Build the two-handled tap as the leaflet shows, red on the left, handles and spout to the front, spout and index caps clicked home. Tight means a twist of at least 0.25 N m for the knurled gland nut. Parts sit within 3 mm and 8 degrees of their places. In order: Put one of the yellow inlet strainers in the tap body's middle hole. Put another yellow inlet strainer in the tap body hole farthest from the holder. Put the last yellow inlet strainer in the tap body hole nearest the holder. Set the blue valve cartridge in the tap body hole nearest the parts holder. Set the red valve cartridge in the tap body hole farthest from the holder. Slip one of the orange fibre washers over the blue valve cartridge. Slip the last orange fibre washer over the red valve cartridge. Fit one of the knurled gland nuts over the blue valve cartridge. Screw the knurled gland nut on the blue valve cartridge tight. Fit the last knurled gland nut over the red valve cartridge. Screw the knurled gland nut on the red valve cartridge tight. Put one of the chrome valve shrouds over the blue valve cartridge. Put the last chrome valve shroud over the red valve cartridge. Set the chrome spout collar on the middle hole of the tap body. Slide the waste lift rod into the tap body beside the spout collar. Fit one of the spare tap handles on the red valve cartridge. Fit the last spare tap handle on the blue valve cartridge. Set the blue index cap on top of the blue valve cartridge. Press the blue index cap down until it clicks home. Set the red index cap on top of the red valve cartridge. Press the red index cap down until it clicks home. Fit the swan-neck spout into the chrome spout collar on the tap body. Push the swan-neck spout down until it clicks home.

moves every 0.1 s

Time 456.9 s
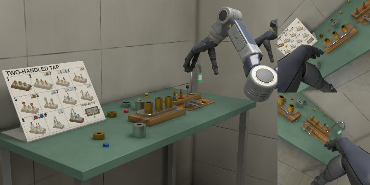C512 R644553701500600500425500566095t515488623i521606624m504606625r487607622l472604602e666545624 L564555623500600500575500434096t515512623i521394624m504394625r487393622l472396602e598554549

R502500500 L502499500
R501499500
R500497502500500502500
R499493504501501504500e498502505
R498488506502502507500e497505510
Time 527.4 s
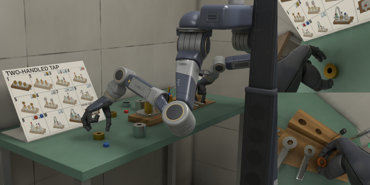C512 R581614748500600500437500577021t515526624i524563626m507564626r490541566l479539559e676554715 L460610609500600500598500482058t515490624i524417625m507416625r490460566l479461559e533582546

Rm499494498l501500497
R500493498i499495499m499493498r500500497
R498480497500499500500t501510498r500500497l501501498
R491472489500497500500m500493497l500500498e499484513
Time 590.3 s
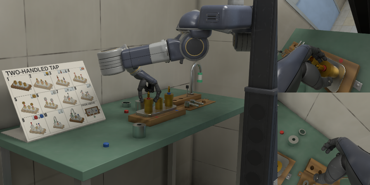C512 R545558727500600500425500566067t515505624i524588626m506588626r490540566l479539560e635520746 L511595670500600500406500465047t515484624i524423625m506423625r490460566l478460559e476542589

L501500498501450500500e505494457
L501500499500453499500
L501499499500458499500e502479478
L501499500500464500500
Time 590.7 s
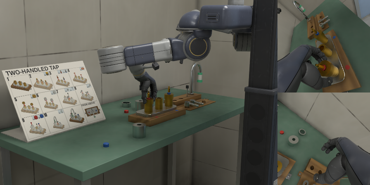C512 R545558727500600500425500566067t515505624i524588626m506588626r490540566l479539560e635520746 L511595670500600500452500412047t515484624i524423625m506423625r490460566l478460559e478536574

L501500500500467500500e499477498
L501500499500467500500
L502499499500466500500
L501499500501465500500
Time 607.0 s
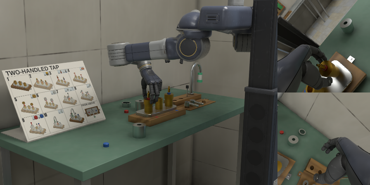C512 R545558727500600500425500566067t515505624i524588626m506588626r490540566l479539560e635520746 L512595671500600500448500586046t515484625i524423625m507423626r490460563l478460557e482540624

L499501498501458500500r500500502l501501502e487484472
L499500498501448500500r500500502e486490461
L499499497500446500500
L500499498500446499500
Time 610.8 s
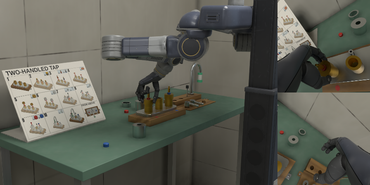C512 R545558727500600500425500566067t515505624i524588626m506588626r490540566l479539560e635520746 L512596670500600500588500452037t514479624i524427625m506427625r490460561l479460554e476530608

L501499499500554500500
L501500499500552500500e501473440
L502500499500550499500r500499498l500499498
L502499499500542499500e509460477
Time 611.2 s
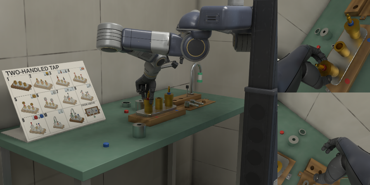C512 R545558727500600500425500566067t515505624i524588626m506588626r490540566l479539560e635520746 L511596670500600499526499404037t516479624i524427625m506427625r490459558l479460552e476518584

L502499499501523500500
Lt502471491r499499499l500499499
hold
L502499499500500499500
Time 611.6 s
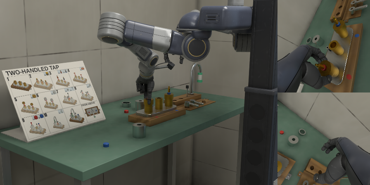C512 R545558727500600500425500566067t515505624i524588626m506588626r490540566l479539560e635520746 L511595670499600500506500400037t516479624i524427625m506427625r490458556l478459551e477512581

hold
hold
hold
Le498513496
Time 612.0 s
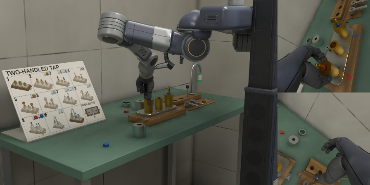C512 R545558727500600500425500566067t515505624i524588626m506588626r490540566l479539560e635520746 L511595670500600500506500400037t516479624i524427625m506427625r490458556l478458551e478512581

Le497527491
Le498536489
Le499538488
Le501538489
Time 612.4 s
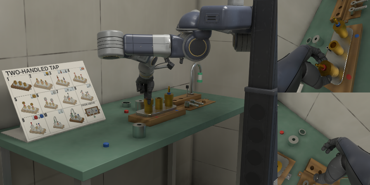C512 R545558727500600500425500566067t515505624i524588626m506588626r490540566l479539560e635520746 L511595670500600500506500400037t516479624i524427625m506427625r490458556l478458551e477526576

Le503538491
Le505539493
Le507539495
Le509539497
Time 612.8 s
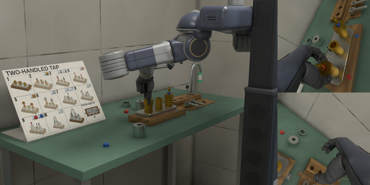C512 R545558727500600500425500566067t515505624i524588626m506588626r490540566l479539560e635520746 L511595670500600500506500400037t515479624i524427625m506427625r490458556l478458551e479543573

L502499499500501500500e510534498
L502500499500511500500e506516497
L502500499499522500500
L502500499499531500500e494481502
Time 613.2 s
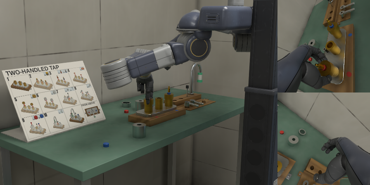C512 R545558727500600500425500566067t515505624i524588626m506588626r490540566l479539560e635520746 L511595670500600500489500401037t515479624i524427625m506427625r490458556l478458551e481550571

L501500499500537500500
L501500499500540499500
L502500498500545500500
L502500498500549500500
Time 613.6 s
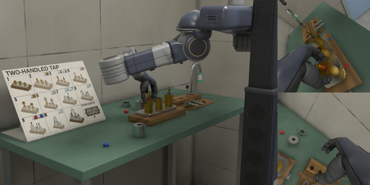C512 R545558727500600500425500566067t515505624i524588626m506588626r490540566l479539560e635520746 L511596670500600500427500431037t515479624i524427625m506427625r490458556l478458551e479547577

L501500499500552500500e493500543
L502500498500553500500
L502500498500554501500e497491554
L501500498500554501500e499482554
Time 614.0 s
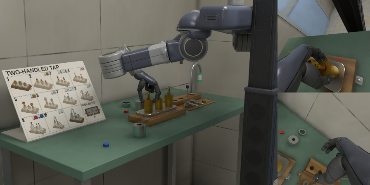C512 R545558727500600500425500566067t515505624i524588626m506588626r490540566l479539560e635520746 L511596671500600501400500505037t515479624i524427625m506428625r490458556l478458551e477546597

L501500498500554501500
L501500498499554501500e508481552
L501500498499554501500e510465550
L501499498500549501500e511455542
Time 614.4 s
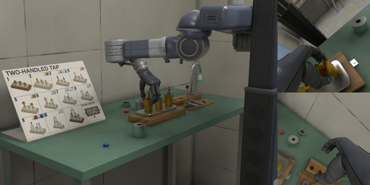C512 R545558727500600500425500566067t515505624i524588626m506588626r490540566l479539560e635520746 L512596671500600500429500570037t515480624i524427625m506428625r490458556l478458551e479535619

L500499498500529500500e509470525
hold
hold
Lt501471492i498514497m500513496r500499499
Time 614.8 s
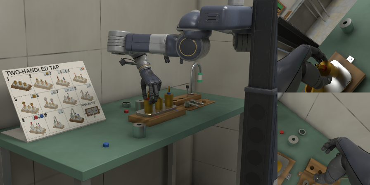C512 R545558727500600500425500566067t515505624i524588626m506588626r490540566l479539560e635520746 L512596671501600500449500586037t516480624i524427625m506428625r490458556l478458551e481527625

Lt500486497i499507499m500506498
Lt501500500i500499500m500500501r500501500
Lt500502500i500498500m500499500r500501500
Lt500502500i500497500m500497500
Lt500503500i500496500m500496499
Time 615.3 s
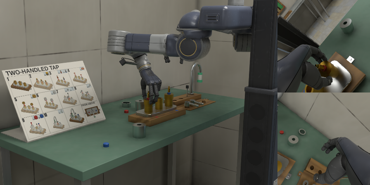C512 R545558727500600500425500566067t515505624i524588626m506588626r490540566l479539560e635520746 L512596670500600500448500586042t516483624i524425625m506426626r490458556l478458551e481527625

Li500497500
Li500499500
Lr500500503l500500503
Lr500501503l500501503e500508499
Lt499499500r500501507l501502506e499517497
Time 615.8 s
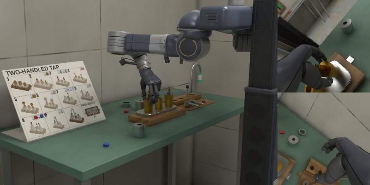C512 R545558727500600500425500566067t515505624i524588626m506588626r490540566l479539560e635520746 L512596670500600500448500586047t516485624i524423625m506423625r490459558l478459553e481529625

Lm501499500l500501503e500525497
Le501527496
L500500499500493500500r500501503l500500502
L501500499500473500500r500500502e494506483
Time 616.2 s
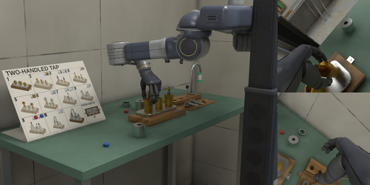C512 R545558727500600500425500566067t515505624i524588626m506588626r490540566l479539560e635520746 L512596670500600500445500583047t515484624i524423625m507422625r490460564l478460556e481538623

L501500499500455501500r500500502
L500500498500448500500l501500502e489510459
L500499498501446500500r500500501e490508451
L500499498501446500500
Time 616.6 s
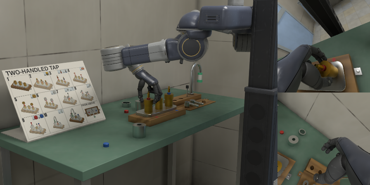C512 R545558727500600499425500566067t515505624i524588626m506588626r490540566l479539560e635520746 L511596670499600500403499523047t515484624i524423625m507422625r490460566l479460559e477541606

L501499499501447499500l500501501e498509447
L501499499500447499500
L501500499500447500500e503497451
L501500499500450500500
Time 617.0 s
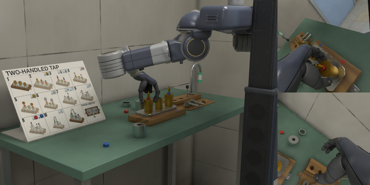C512 R545558727500600499425500566067t515505624i524588626m506588626r490540566l479539560e635520746 L511596670500600500417500445047t515484624i524423625m507422625r490460566l478461560e477543583

L501499499500453500500
L501499499500458500500e502478480
L501499499501464500500e500473490
L501500499501466500500
